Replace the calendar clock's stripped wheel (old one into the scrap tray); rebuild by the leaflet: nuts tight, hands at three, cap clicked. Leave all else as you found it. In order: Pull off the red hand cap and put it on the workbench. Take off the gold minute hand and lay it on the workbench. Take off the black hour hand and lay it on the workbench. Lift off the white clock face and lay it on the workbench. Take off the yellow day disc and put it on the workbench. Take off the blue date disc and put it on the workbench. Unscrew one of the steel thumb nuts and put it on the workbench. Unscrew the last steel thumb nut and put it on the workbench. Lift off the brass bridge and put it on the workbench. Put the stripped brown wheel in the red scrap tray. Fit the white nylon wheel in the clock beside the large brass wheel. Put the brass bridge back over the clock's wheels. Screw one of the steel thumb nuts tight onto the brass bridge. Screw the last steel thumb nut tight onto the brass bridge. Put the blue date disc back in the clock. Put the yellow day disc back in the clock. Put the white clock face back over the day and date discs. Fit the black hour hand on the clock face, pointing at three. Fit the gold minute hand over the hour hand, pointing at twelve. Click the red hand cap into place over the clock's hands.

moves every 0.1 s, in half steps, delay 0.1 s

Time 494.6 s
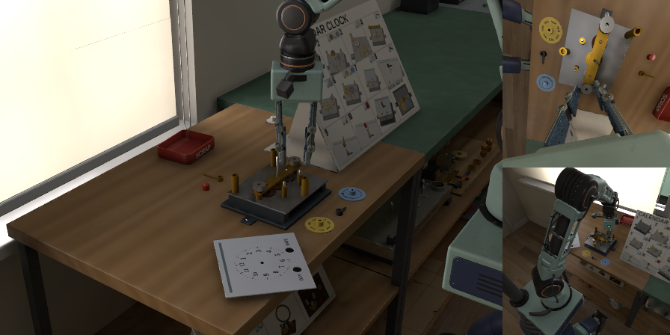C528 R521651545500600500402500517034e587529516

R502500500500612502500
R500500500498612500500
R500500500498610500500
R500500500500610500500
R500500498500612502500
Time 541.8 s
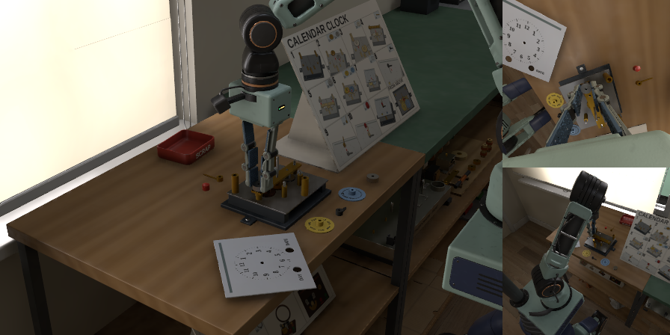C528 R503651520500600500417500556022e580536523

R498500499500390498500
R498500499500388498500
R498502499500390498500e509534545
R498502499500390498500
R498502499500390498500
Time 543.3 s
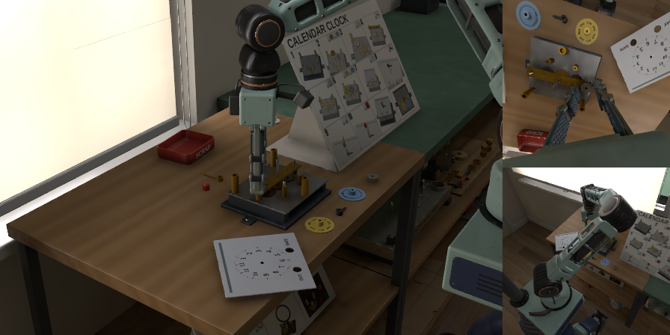C528 R503651519500600499491499400034e584554545

hold
R500500500500532500500
R500500500500568500500e496478482
R500500500500592500500
R500500500500604500500
R502500500500610502500
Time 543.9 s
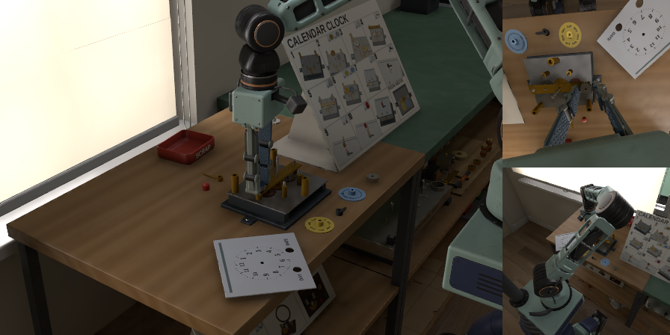C528 R503651520500600500450500413034e583550542

R500500500500610502500e496468464
R500500500498612500500
R500498500498612500500
R500498500500610502500
R500500500500610502500
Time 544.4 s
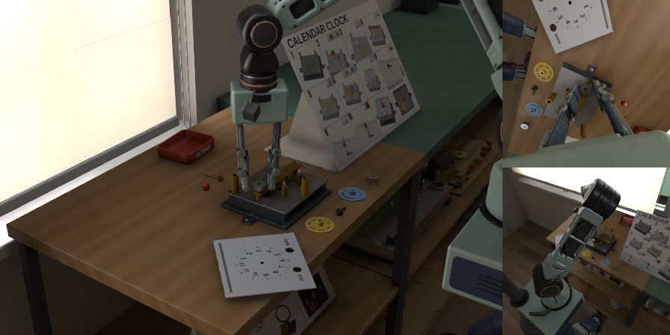C528 R503651519500600499400500501034e581541531

R500500500498610500500
R502498500498610500500e492482467
R500498500500612500500
R500500500500610500500
R500500500500610502500
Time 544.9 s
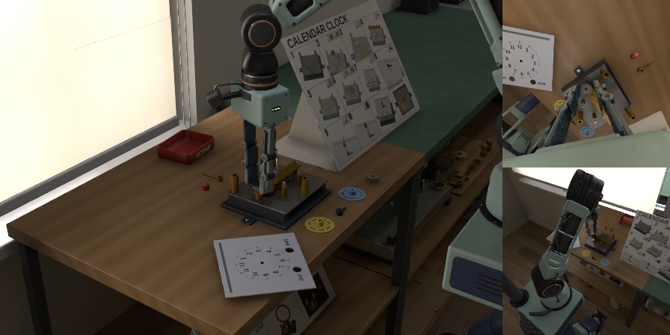C528 R503651519500600500452500588034e578534520

R500500500500610502500
R500500500498610500500
R500500500498612500500e492492475
R500498500500610500500
R502500500500610500500
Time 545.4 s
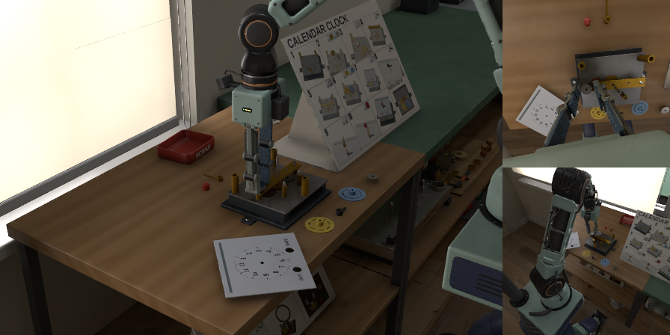C528 R503651520500600499553501585034e576531511

R500500498500610502500
R500500500500610502500
R500500500498610500500
R500500500498610500500e494496483
R500498500500610500500
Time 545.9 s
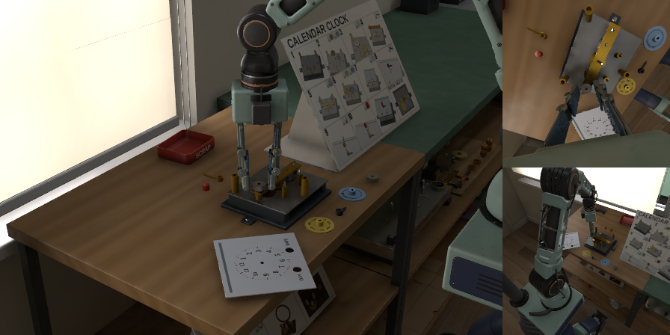C528 R503651519500600499600500495034e573529503

R500500500500610500500
R500500500500610500500
R500500500500610502500
R500500500500610502500
R500500500500606500500
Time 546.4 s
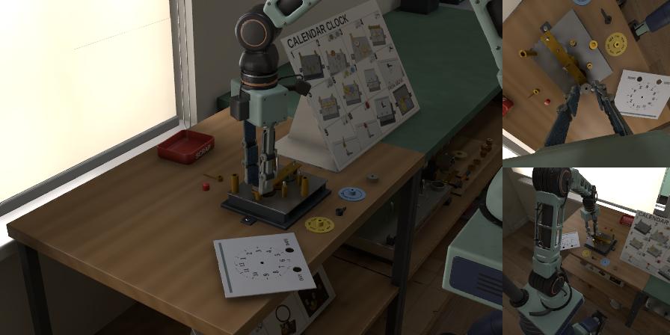C528 R503651520500600500545500411034e571528497

R500500500500582500500
R500500498500558500500
R502500500500546500500e493500481
R502502500500542500500e481502455
R501502498500542500500e469508429
